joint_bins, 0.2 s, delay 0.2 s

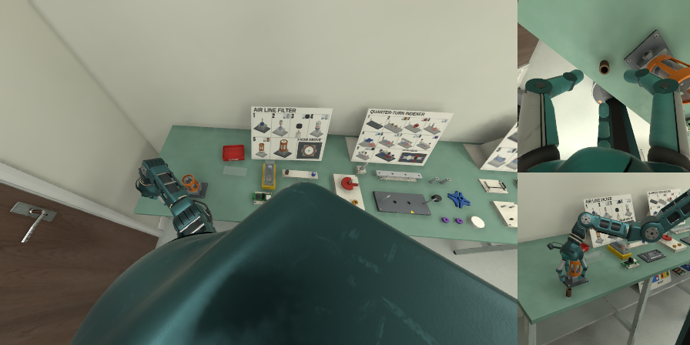R joints 11 34 61 34 -73 120, 603 -45 968, 0 0 -100, -71 -71 0, 69, tips 0 -43 153, 37 21 152, -37 21 152. Torso joints 840. Base. Camera 69 -54 1718, 29 -40 -87, -81 -59 0

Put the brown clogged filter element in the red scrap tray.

128 130 116 131 136 121 120 128 128 128 128 128 128 128 128 128 128 128 128 128
